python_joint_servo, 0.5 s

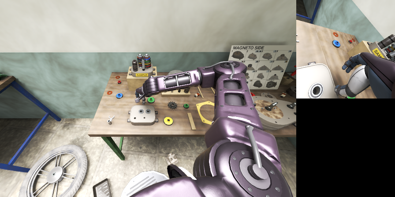R joints 89 60 -108 119 44 -58 71, 490 -195 87, 1 -1 -100, 100 8 1, 40, tips 13 13 104, 20 65 105, 6 66 105, -8 34 56, -17 33 50. Torso joints 659. Base. Head -29 49. Camera 115 -41 558, 58 -31 -75, -48 -88 0
arm.servo_j([1.558, 1.045, -1.879, 2.079, 0.764, -1.009, 1.238])
arm.gripper.move(0.040)
arm.move_thumb(0.013, 0.013, 0.104)
arm.move_index(0.020, 0.065, 0.105)
arm.move_middle(0.006, 0.066, 0.105)
arm.move_ring(-0.008, 0.034, 0.056)
arm.move_little(-0.017, 0.033, 0.050)
torso.move(0.659)
base.move(0.000, 0.000, 0.000)
head.move(-0.498, 0.849)

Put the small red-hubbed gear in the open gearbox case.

arm.servo_j([1.561, 1.052, -1.878, 2.095, 0.759, -1.018, 1.244])
base.move(0.116, -0.005, 0.085)
